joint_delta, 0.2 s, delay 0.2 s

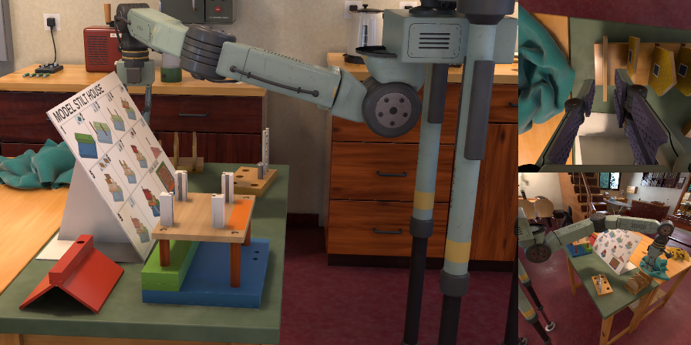R joints -2 106 93 65 75 95 25, 766 -325 123, 0 1 -100, -100 -3 0, 24. Torso joints 619. Base. Camera 485 1316 510, -1 -95 -30, -100 1 1

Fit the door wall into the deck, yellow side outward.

R495489507512507485496500 B500500500
